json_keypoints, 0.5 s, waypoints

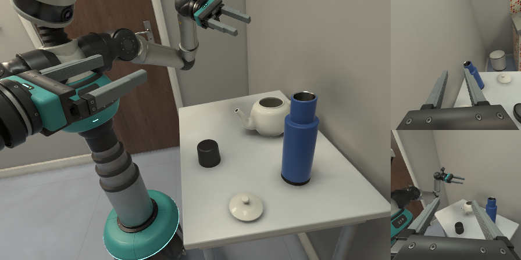R 421 -73 415, -19 98 -7, 96 17 -24, 80. L 401 316 391, 95 -17 -26, -27 -87 -41, 40. Camera 752 -246 512, -61 58 -55, 75 64 -16
{"right": {"points": [443.6, -190.5, 423.5, 373.3, -81.2, 427.1, 469.0, -64.7, 403.1]}, "left": {"points": [286.7, 336.5, 421.7, 392.8, 290.1, 378.4, 408.8, 342.5, 403.0]}}

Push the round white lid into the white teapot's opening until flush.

{"right": {"points": [443.6, -190.7, 423.5, 373.4, -81.4, 427.1, 469.0, -64.8, 403.2]}, "left": {"points": [387.1, 254.3, 311.2, 455.5, 190.1, 230.6, 490.7, 236.1, 246.2]}}
